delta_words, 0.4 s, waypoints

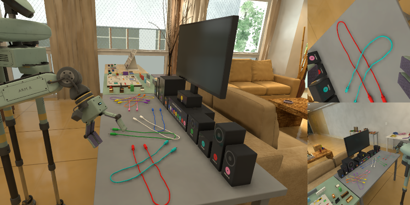R -135 329 582, 57 81 -16, -77 59 25, 120. Base. Camera 487, 1 32 95, 100 -4 0

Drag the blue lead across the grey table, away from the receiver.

R left 17 down 13 away 3 tipaway 17 cw 24 tipleft 9 open 1
